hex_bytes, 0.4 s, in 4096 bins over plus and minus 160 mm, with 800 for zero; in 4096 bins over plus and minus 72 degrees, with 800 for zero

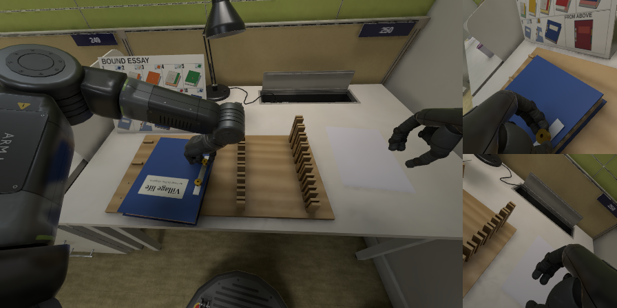R 356 285 230, 0 100 0, 5 0 100, 30, tips 15 25 124, 24 69 125, 7 69 126, -10 40 66, -21 39 59. L -106 435 343, 0 100 0, 93 0 -37, 15, tips 16 -32 123, 23 -61 124, 6 -62 124, -9 -40 61, -21 -39 55. Base. Head 13 40. Camera 499, -3 76 65, 100 4 0

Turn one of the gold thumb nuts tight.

8007FC7FF800800800B0B8008008008008008008008008008008008008008008007F87FD8017F8800CDCFF77F97CD7F87F98208007F581B7F98017FA7EE7FC7F27E2800800800800800
